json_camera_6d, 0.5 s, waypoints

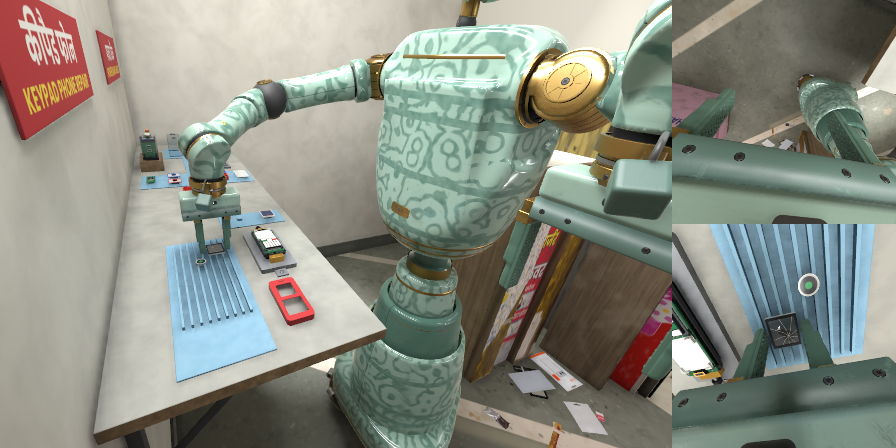R -263 45 679, -8 90 43, -88 14 -45, 39. L 214 78 282, -8 90 43, -51 -41 76, 110. Base. Camera 373, 8 -90 -43
{"right": {"position": [-0.263, 0.045, 0.679], "rotation": [0.466, 0.416, -0.781, -0.882, 0.141, -0.450], "gripper": 0.039}, "left": {"position": [0.214, 0.078, 0.282], "rotation": [-0.857, 0.163, -0.489, -0.510, -0.408, 0.758], "gripper": 0.110}, "base": [0.000, 0.000, 0.000]}

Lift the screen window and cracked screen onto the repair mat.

{"right": {"position": [-0.257, 0.042, 0.682], "rotation": [0.465, 0.412, -0.784, -0.882, 0.133, -0.453], "gripper": 0.039}, "left": {"position": [0.215, 0.078, 0.282], "rotation": [-0.857, 0.162, -0.489, -0.510, -0.408, 0.758], "gripper": 0.110}, "base": [0.000, 0.000, 0.000]}
